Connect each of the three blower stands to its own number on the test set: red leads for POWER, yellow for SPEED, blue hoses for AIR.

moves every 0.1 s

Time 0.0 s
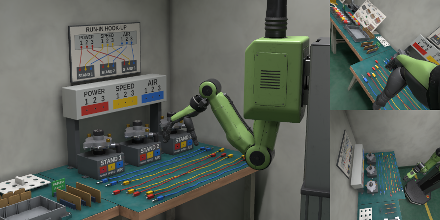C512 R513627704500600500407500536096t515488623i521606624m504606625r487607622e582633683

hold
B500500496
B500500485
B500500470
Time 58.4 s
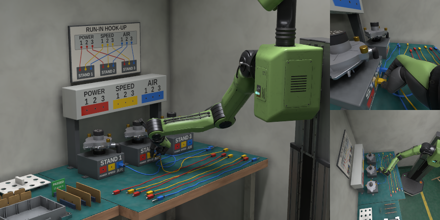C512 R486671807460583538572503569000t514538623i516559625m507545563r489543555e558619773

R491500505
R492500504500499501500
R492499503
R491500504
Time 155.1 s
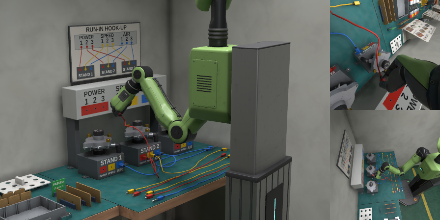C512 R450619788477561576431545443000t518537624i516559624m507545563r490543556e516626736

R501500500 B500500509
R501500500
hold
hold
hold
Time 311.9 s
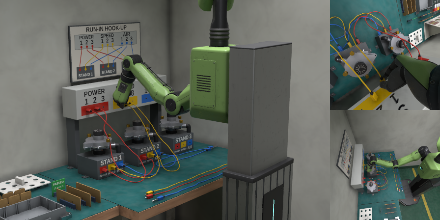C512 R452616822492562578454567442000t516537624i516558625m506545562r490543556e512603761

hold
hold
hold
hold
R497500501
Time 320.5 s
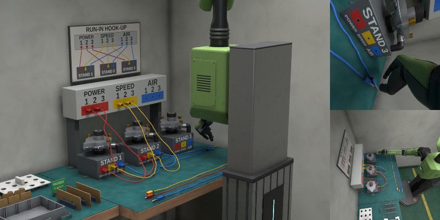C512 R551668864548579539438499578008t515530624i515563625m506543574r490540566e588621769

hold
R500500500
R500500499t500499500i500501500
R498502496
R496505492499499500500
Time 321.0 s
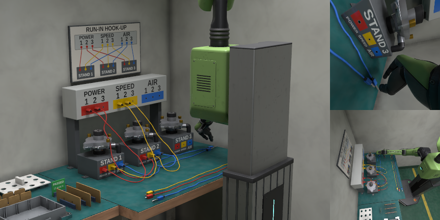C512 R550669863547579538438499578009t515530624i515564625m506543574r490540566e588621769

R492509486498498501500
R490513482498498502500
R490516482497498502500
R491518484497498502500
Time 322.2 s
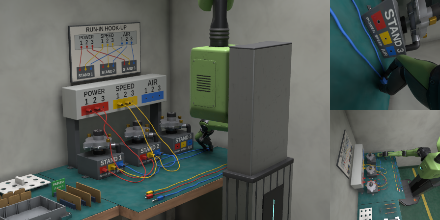C512 R551679859545581537435501576009t515530624i515564625m506543574r490540566e588624766

R511499490
R514499488
R512500490
R507499493500500500500
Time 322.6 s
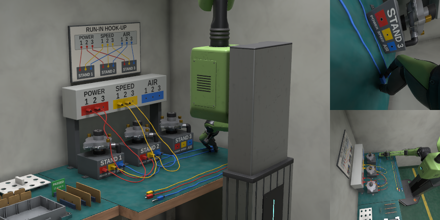C512 R556679854545581538436500577009t515530624i515564625m506543574r490540566e596623763

R502493499501500499500
R498488505501501499500
R492484515501501498500
R487483523501501498500
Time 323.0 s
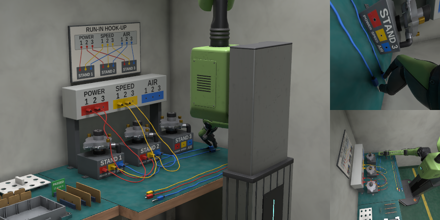C512 R554674858547579539436500577009t515530624i515564625m506543574r490540566e595622765

R488488523
R492493517
R497497508
R499499502501500501500
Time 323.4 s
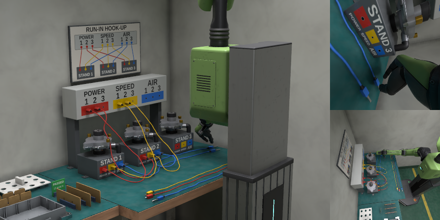C512 R551671864548579538437500578009t515530624i515564625m506543574r490540566e587621769

R500499500
hold
R500500500
R500503502499501501500
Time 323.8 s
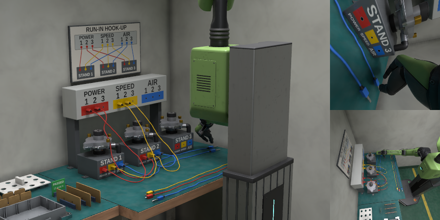C512 R551671865547579539437499578009t515530624i515564625m506543574r490540566e587621769

R500507504498503502500
R501513506497505503500
R502516507497505503500
R501513505498503503500
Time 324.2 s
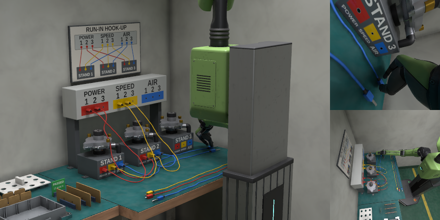C512 R551677867546583532442500582009t515530624i515564625m506543574r490540566e582621771

R501509502
R501505500
hold
hold
Rt499503500i500496500
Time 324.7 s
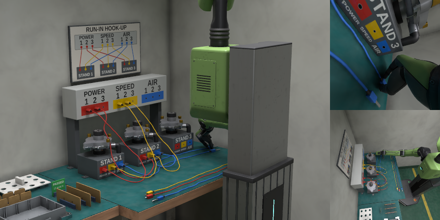C512 R551679867545583532443500582009t515530624i515564625m506543574r490540566e580621771

Rt499504500
Rt500504500i501495500
Rt500504500i500495500
Rt500503500i500495500
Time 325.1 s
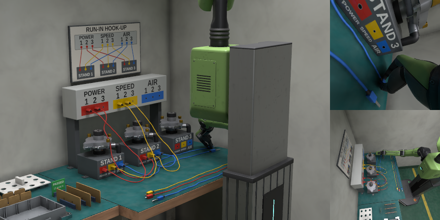C512 R551679867545583532443500582003t515534624i516559626m506543574r490540566e580621771

Rt501503499i501495498
Rt502514495i503486494m500500497r500500498
Rt503524490i504477489r500500497
Rt503527488i504476488m500500497r500500497
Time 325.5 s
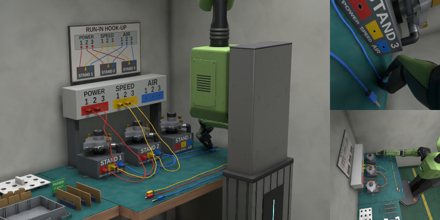C512 R551679867545583532443500582000t515535623i519557625m506543572r490540564e580621771

Rt503526489i503475488m500500497r500500497
R500499500m500500497r500500497
R499493499t506525490m500500497r500500497
R498485497501501499500m500500497r500500497
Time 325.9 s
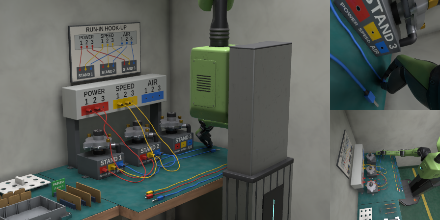C512 R551678867545583532443500582000t513536623i517557625m506543569r490540560e581621771

R498476494501501498500
R497467491501500495500t507525489m500500497r500501497
R496460486499495488500
R494458482496490481500m500500497
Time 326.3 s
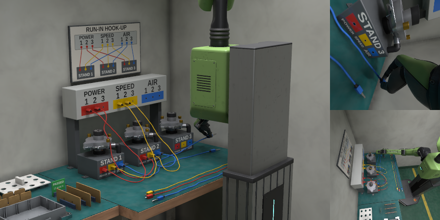C512 R550662862554576535439507579000t514536623i517557625m506544565r490541557e586620771

R493461481494487478500m500501498r500501499
R491464481492485477500
R489467481491484477500
R488469481491483478500
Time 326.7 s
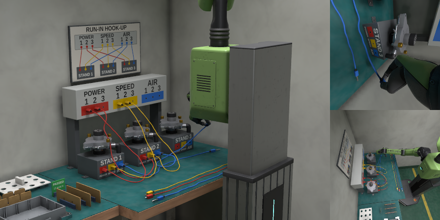C512 R547645854569559542430537561000t514536623i517557625m506545563r490542556e584620772

R485470482491481480500
R482471483492480482500
R480472486495478484500
R478474489499476486500
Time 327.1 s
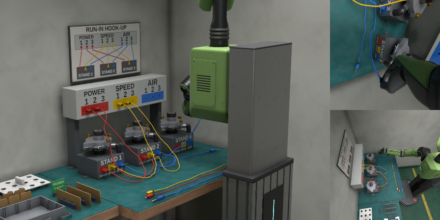C512 R538632848566545561428560534000t515536623i517557625m506545563r490542556e577620772

R477478492501475487500
R477482495501475487500
R478484499499476485500
R478487501496478483500
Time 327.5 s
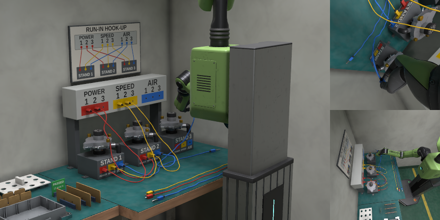C512 R528624847547533582435575508000t515536623i517557625m506545563r490542556e572622771

R478489502491481482500
R476489503487483483500
R470487505485482484500
R465486507486480487500
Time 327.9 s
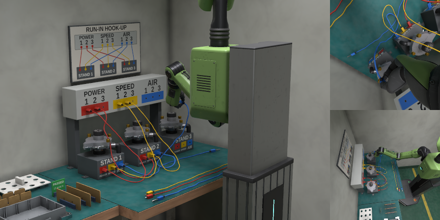C512 R515619848531539587458587476000t515536623i517557625m506545563r490542556e555617775

R461488512490478490500
R459492517494478493500
R462496520498485498500
R469499521500492502500
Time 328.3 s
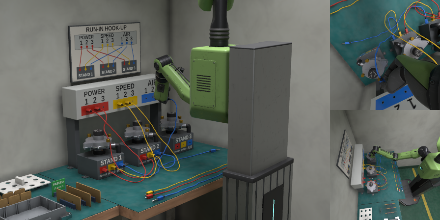C512 R498616856511544589473588460000t516536623i517558625m506545563r490542556e539608778

R478500517500497503500
R486500511500499502500
R493500505
hold
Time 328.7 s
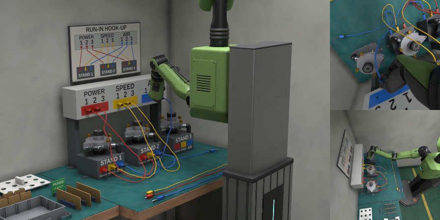C512 R492617860508545589472587459000t516536623i517558625m506545563r490542556e534602779

hold
R500500500501500500500
hold
hold
R500499500500500500500
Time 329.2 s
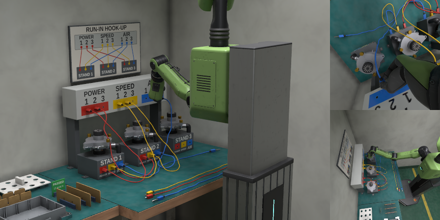C512 R492617860508544589472587460000t516536623i517558625m506545563r490542556e534603779

hold
hold
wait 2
R498500500500502502500
R496500501500503503500
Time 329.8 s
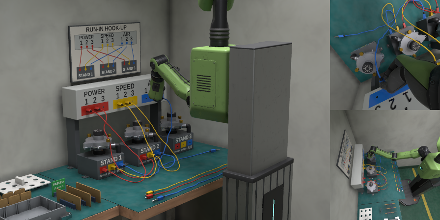C512 R492617860509544589470587460000t516536624i517558625m506545563r490542556e534602779

R495500502500502502500
R496500503
R496500504500500501500
R496499504
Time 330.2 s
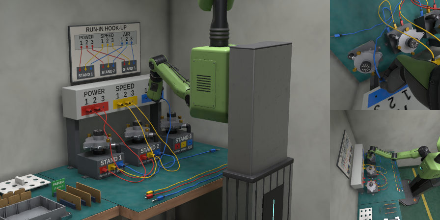C512 R490617862509544589467586461000t516536623i517558625m506545563r490542556e533601780

hold
hold
hold
hold
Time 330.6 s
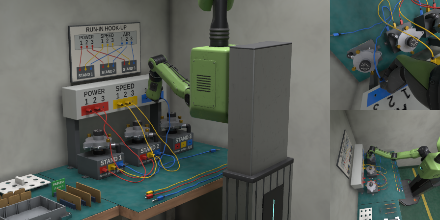C512 R490617862509544589467586460000t516536623i517558625m506545563r490542556e532600780

hold
hold
R497499502499500500500t506534483i507466481r500501500
R495499505t506536481i507464479
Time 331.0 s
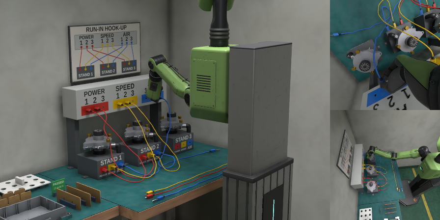C512 R489617862509545589467585460000t516536623i516557625m506545563r490542556e532599780

R494499506499500501500t506536480i507464478
R492498507i508464478
R492499507500500501500
R493498506500500501500
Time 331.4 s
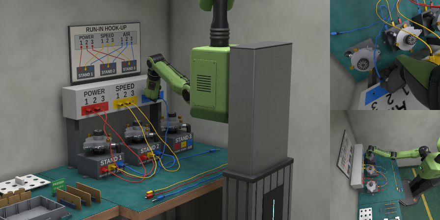C512 R487616864509547588466584458000t516537623i516558625m506545563r490543556e530596781

R493498507
R493498508501500501500
R492498508
R493498507501500501500
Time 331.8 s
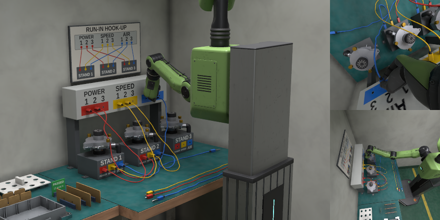C512 R486616865509548588466584458000t517537623i516558625m506545563r490543556e528593782

R495498506
R495498505501500501500
R495497505
R494498506501499501500t504534481
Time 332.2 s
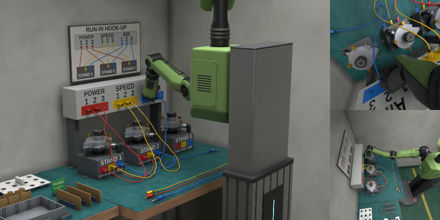C512 R485616866508548587465583457000t517537623i516558625m506545563r490543556e528591782

R494498506
R493498507
hold
hold
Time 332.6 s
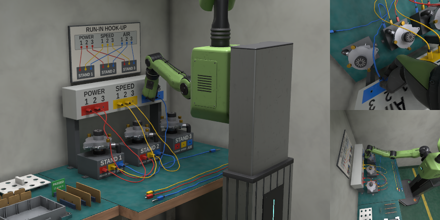C512 R485616866508548587465583457000t518538623i516558625m506545563r490543556e527590782

R496500505
R498500503
R499500502502500500500
R500501501
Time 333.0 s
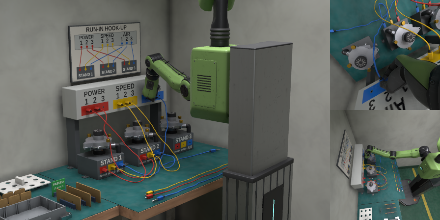C512 R485616866508547588466584458000t518537623i516558625m506545563r490543556e528592782

R500500501
R499500501t504535481
hold
R499500501
Rt503527487i506471485
Rt501510497i502489497
Rt500499500i500501500
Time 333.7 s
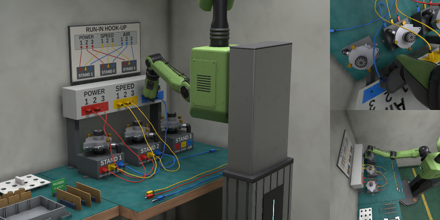C512 R485616866508547588466584458000t517536623i516559626m506545563r490543556e528593782

Rt500498500i500502500
Rt500497499i499503499
Rt500497500i500503500
Ri500502500
